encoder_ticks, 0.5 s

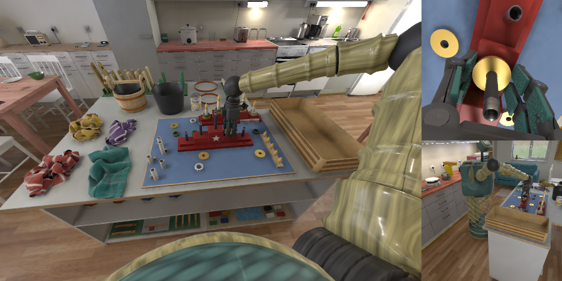R joints 137 51 34 114 -70 -65 -32, 669 -332 98, 1 0 -100, -97 23 -1, 52. Torso joints 559. Base. Head -20 43. Camera 128 -29 592, 69 -25 -68, -34 -94 0
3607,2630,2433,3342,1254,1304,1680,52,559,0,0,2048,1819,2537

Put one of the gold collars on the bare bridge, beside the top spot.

3606,2630,2433,3342,1254,1305,1680,70,559,0,0,2048,1820,2537
